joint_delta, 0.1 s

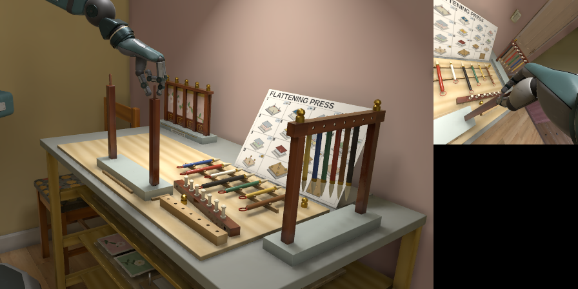R joints -11 35 76 24 0, 756 155 299, 14 3 -99, 97 19 14, 5, tips 15 32 124, 16 62 125, 7 44 70. Torso joints 623. Base. Camera 1394 -695 462, -45 85 -28, 88 48 5

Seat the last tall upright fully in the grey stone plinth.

R500500500499500505t500496500i499502500m500500503 B500500500
